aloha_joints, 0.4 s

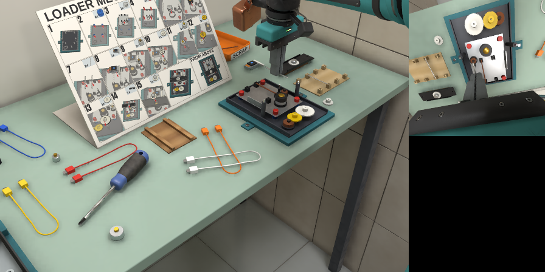R joints -31 -3 105 -1 78 -20, 549 288 938, 1 -1 -100, -78 62 -1, 2. Base. Camera -414 302 1460, 79 13 -61, 16 -99 0
[-0.539, -0.044, 1.830, -0.015, 1.354, -0.354, 0.02, 0.000, 0.000, 0.000]

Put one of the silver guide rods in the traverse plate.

[-0.622, -0.044, 1.879, -0.006, 1.307, -0.272, 0.00, 0.000, 0.000, 0.000]
